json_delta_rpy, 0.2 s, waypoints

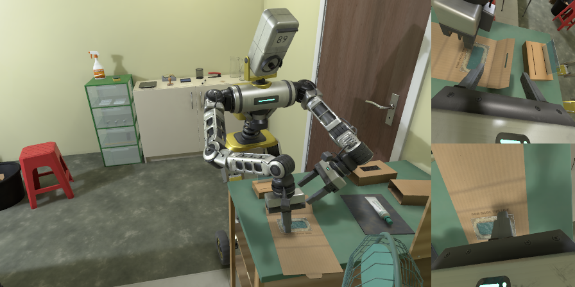R 604 -143 15, 20 6 -98, -18 -98 -10, 0. L 523 -36 74, -21 -70 -69, -97 23 6, 80. Base. Camera 1185 -507 638, -87 22 -44, 26 96 -4

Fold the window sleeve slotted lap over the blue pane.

{"right": {"position": {"x": -1.0, "y": 0.0, "z": -15.0}, "rotation": {"roll": -0.1, "pitch": 0.8, "yaw": 0.0}}, "left": {"position": {"x": 7.1, "y": 10.4, "z": -34.4}, "rotation": {"roll": -2.3, "pitch": -2.7, "yaw": 0.0}}}
